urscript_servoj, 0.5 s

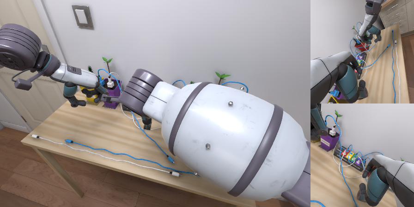R joints 149 56 -103 123 66 -74 72, 719 -188 175, 4 -1 -100, 100 -2 4, 10, tips 24 37 133, 26 80 135, 9 54 93. L joints 143 46 -91 116 85 -64 23, 698 45 222, 10 10 -99, -65 76 1, 12, tips 24 -35 133, 26 -81 135, 9 -54 93. Torso joints 284. Base. Camera 357 -289 578, 74 18 -65, 25 -97 2
servoj([2.5989, 0.9783, -1.8061, 2.1393, 1.1571, -1.2914, 1.2528]) # right
rq_move(233) # right
set_thumb([0.024, 0.037, 0.133]) # right
set_index([0.026, 0.080, 0.135]) # right
set_middle([0.009, 0.054, 0.093]) # right
servoj([2.4999, 0.7955, -1.5828, 2.0283, 1.4773, -1.1207, 0.4060]) # left
rq_move(228) # left
set_thumb([0.024, -0.035, 0.133]) # left
set_index([0.026, -0.081, 0.135]) # left
set_middle([0.009, -0.054, 0.093]) # left
set_torso([0.284])
set_base([0.000, 0.000, 0.0000])

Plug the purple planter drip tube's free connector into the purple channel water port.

servoj([2.5336, 1.1555, -1.8901, 2.2358, 1.0214, -1.4173, 1.5113]) # right
rq_move(234) # right
servoj([2.5163, 0.6310, -1.5755, 1.9297, 1.5303, -1.1610, 0.4033]) # left
set_index([0.026, -0.082, 0.134]) # left
set_middle([0.009, -0.054, 0.094]) # left
set_torso([0.285])
set_base([0.000, 0.000, -0.0003])
